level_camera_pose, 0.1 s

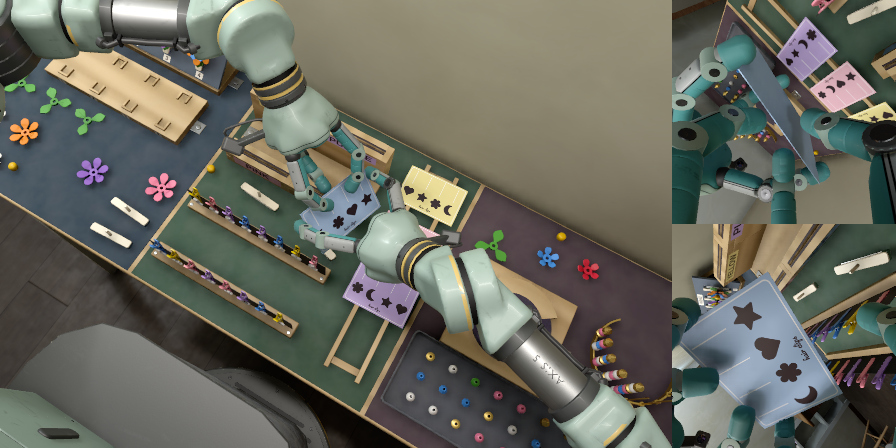R 38 702 274, -49 64 59, -46 38 -80, 122, tips 0 -72 147, 56 32 147, -61 36 147. L 15 661 301, 40 80 -45, -53 60 60, 30, tips 0 22 146, 20 -12 146, -20 -12 146. Base. Camera 897, 3 93 36, 100 -3 0
R509676319451564559454538420122t500500500i500500500m500500500 L504665325540580455447560560030t500500500i500500500m500500500 B500500500

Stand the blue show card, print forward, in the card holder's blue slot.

R509676319451564559454538420107t500504501m504495501 L504666325540580455447560560021t500495500i496503500m504503500
